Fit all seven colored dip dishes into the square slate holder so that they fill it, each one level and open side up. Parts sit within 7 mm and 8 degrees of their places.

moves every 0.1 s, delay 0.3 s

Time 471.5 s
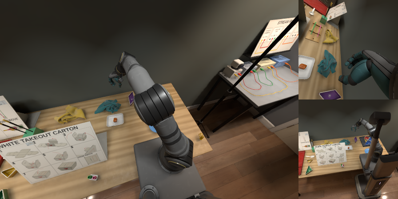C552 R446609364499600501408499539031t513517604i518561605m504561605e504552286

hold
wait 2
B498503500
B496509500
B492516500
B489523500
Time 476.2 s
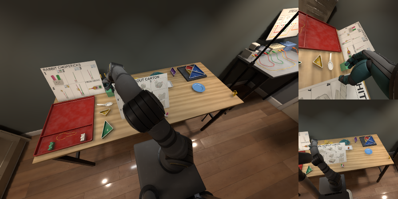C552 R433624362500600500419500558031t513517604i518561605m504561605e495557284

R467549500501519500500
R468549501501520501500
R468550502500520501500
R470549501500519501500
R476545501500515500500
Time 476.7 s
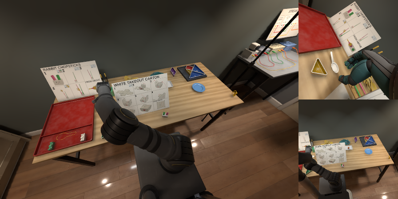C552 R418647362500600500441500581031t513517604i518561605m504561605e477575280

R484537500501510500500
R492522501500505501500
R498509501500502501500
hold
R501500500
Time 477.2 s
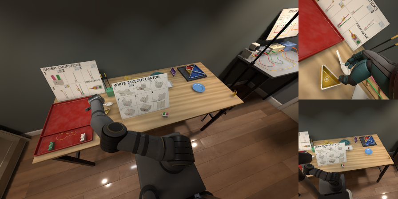C552 R408666362501600500459500591031t513517604i518561605m504561605e468597281

hold
R500506500500501500500t500505500i500496500m500495500
R499517499501502500500
R499526498i500496500
R499528498t500504500i500496500m500495500
R500523500i500496500
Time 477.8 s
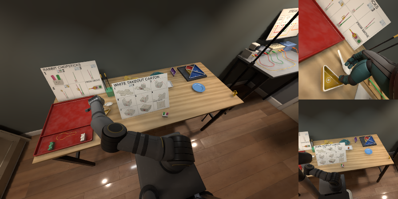C552 R407668362500600500461500592027t513519604i518559605m504559605e467599281

R501518501t500504500i500496500m500495500
R501511501t500504500i500496500m500495500
R501506500i500496500m500495500
Rt499504500i500496500m500495500
Rt499504500i500495500m500495500
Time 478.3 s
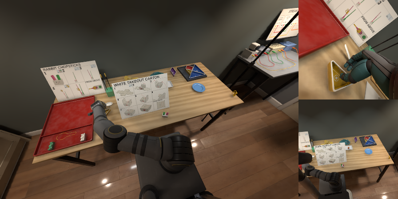C552 R407680361500600501462500592015t513525604i518553605m504552605e467605282

Rt500504500i500495500m500495500
Rt500504500i500495500m500495500
Rt500504500i500495500
Rt501505499i499497499m500498499
Rt502518492i499489494m500494496
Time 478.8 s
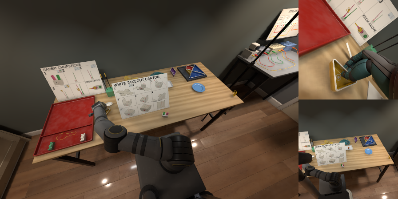C552 R407681361500600501462499592003t513530604i518546605m504545606e467605282

Rt504529484i498482489m500490493
Rt504531482i498481489m501489493
Ri498480489m502488493
Rm503489494
Rt506530483i498480489
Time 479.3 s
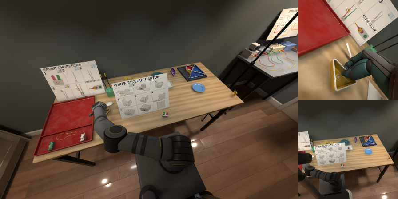C552 R407681361500600501462500592000t513533604i518543604m501543604e467605282

hold
hold
Rt504530483
hold
Rt503530483
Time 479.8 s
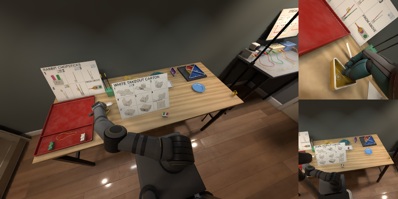C552 R407681361500600501462499592000t514533604i518544605m504543605e467605282

hold
hold
hold
hold
R501492500
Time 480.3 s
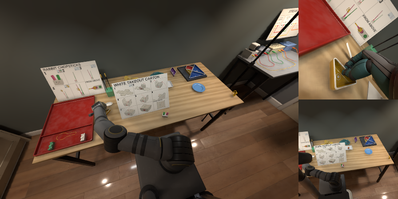C552 R407681361500600501462499592000t514533604i518543605m504543605e467605282

R501483500e499495495
R500469500e500487494
R500458500
R501452501
R501454500
R501469500
hold
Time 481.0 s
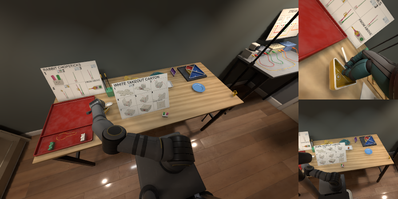C552 R407669361500600501461499592000t514533604i518543605m504543605e467598279

hold
hold
hold
R506484499500504500500
R512468498500509500500
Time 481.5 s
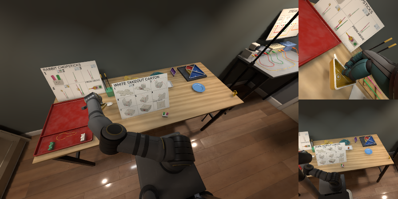C552 R407659361500600501461499592000t514533604i518543605m504543605e468594279

R518451497500512500500
R522445497500514500500e506481483
R526441498501513500500
R528441500501511500500
R532443505501508500500
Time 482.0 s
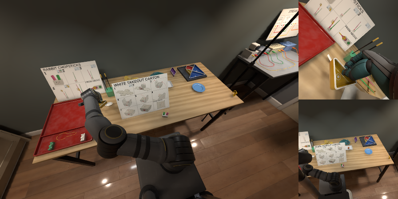C552 R412643360500600501474499597000t514533604i518543605m504543605e470588274

R534445510500505500500
R537448515500504500500
R537451518500503500500e513480506
R535457518500503499500
R529465515500502499500
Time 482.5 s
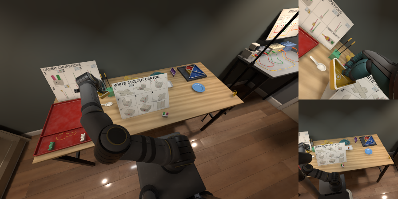C552 R426617363499600502487498599000t514533604i518543605m504543605e476575271

R518478510
R508490505
hold
hold
hold
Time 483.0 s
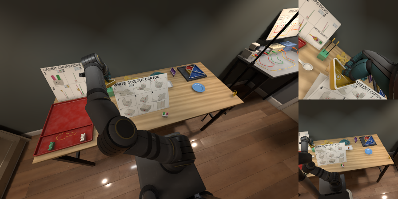C552 R437603368500600502489498599000t514533604i518543605m504543605e480570274

B501499500
B503494500
B506487500
B509481500
B513474500
B516468500
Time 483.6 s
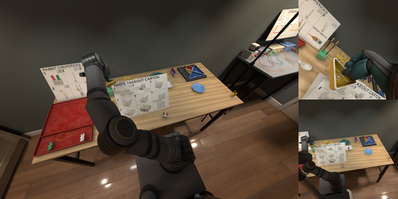C552 R438603369500600503489497599000t514533604i518543605m504543605e480570274

B519462500
B521457500
B524452500
B526447500
R501500501 B528444500
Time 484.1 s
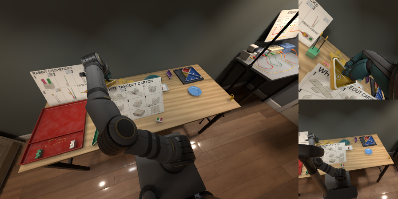C552 R438603369500600502489498599000t514533604i518543605m504543605e480570274

B529441500
B530438500
B531436501
B532435501
B533435500
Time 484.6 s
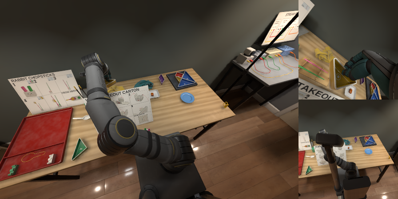C552 R438603369500600502489498599000t514533604i518543605m504543605e480570274

B532435500
B531436500
B531438500
B530441500
B528444500
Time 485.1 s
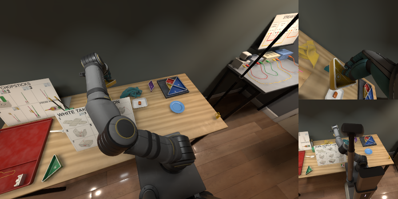C552 R438603368500600502489498599000t514533604i518543605m504543605e480570273

B526447500
B524452500
B521457500
B518462500
B516467500
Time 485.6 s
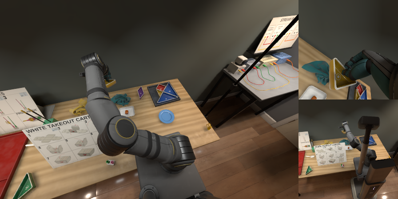C552 R437603368500600502489498599000t514533604i518543605m504543605e479570273

B513474500
B510480500
B506487500
B503494500
hold
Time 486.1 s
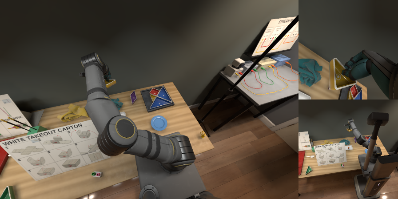C552 R437603368500600502489498599000t514533604i518543605m504543605e479570273

hold
hold
hold
R511506508500499500500
R522513517500498500500
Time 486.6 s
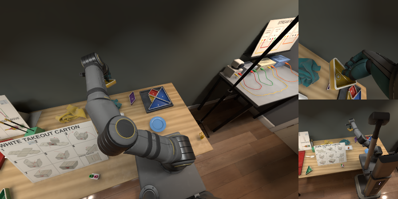C552 R438603368500600502489498599000t514533604i518543605m504543605e480570274

R534520527500497501500
R540525533500496501500
R544528536501496501500
R545528537501496500500
R545528536501496500500e511496528
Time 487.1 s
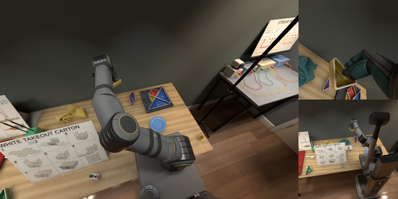C552 R448610377499600502486498599000t514533604i518543605m504543605e482567277

R545528536501496500500e512498531
R545528536501496500500e514500534
R546528535500497501500e517501536
R546528535500497501500e519503538
R546528534501497501500e520506538
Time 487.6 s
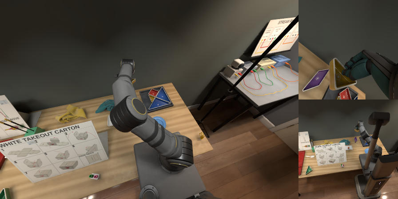C552 R469624394499600504479496598000t514533604i518544605m504543605e488565291

R546528533501496500500
R547529531501496500500
R548530530501495501500
R548531528501495501500
R548533526500494501500
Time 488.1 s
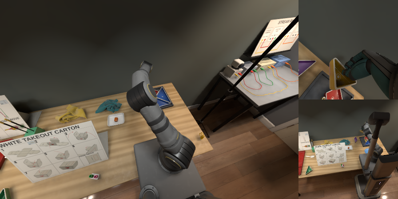C552 R490638410499600504474496596000t514533604i518544605m504543605e497569309

R547535524500494500500e528527534
R545539522501495500500e527531531
R539543519501495500500e526534528
R529542514
R518537509500498501500
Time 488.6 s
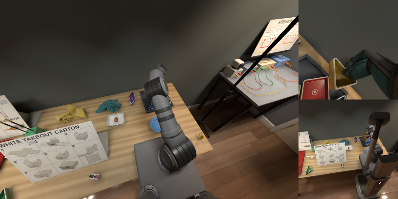C552 R512654423498600504465496594000t514533604i518544605m504543605e511580326

R508523505
hold
R500501500
hold
hold
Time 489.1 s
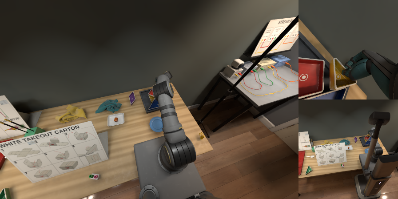C552 R521669427497600504462495592000t514533604i518544605m504543605e518591333

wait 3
R500499500
hold
hold
R499506499500500499500
R499513498501500498500
R499519498
R500518499
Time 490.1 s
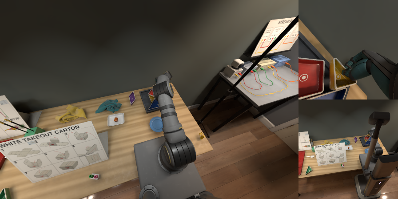C552 R520669427497600504462495592000t514533604i518544605m504543605e518591333

R500515500
R500512500
R500508500
R500505500
R500502500
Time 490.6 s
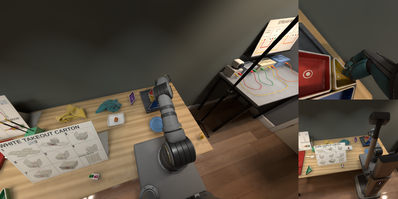C552 R520677426499600505462495592000t514533604i518544605m504543605e518594334

hold
hold
R500500500t502516493i499489495m500494497
Rt500499500i500499500m500499500
Ri500501500m500501500
Rt500499500i500502500m500502500
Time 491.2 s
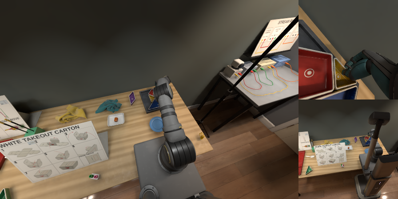C552 R520679426499600505462495592000t514533604i518544605m504543605e519595334

R500499500t500500499i500503500m500503500
R501497500t500499500i500503500m500503500
R501488500t500492500i500510500m500510500
R500479499t499486500i500514500m500513500
R496468496t499489500m499513500
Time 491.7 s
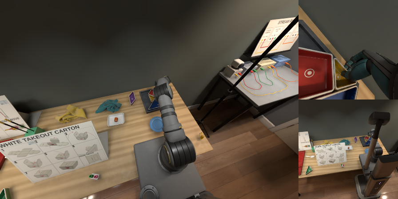C552 R520678426499600505462495592004t514530604i518547605m504546605e519595334

R492461491499502500500e486473487
R485455484499504500500e479465479
R478454476499505500500e475460472
R473455470499506499500
R470458467498507499500
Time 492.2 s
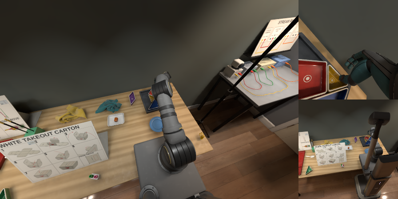C552 R517663423499600505464495593030t513518604i518560605m503561605e514584329

R468461465498508500500
R468461465498508500500
R468462464498508500500
R467461465498508499500
R467462465498508499500e477487453
